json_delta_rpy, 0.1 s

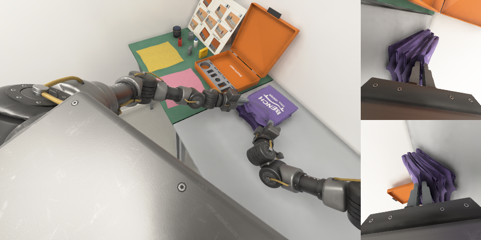R 637 -74 83, 95 4 -30, -30 12 -95, 8. L 690 69 83, 69 -66 -30, 30 -12 95, 8. Base. Camera 105 40 715, 42 31 -86, 59 -81 0

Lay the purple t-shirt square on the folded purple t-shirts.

{"right": {"grip": 0.22}, "left": {"grip": 0.23}}
